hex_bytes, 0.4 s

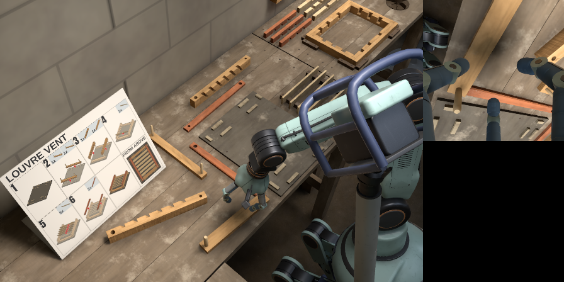R 89 1172 725, -20 98 5, -68 -18 72, 65, tips 0 -41 146, 35 20 147, -35 21 147. Base. Camera 1260, 0 78 62, 100 0 0

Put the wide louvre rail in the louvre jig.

98E7959EA9E463C86C87C800800800800800800800800800800800800
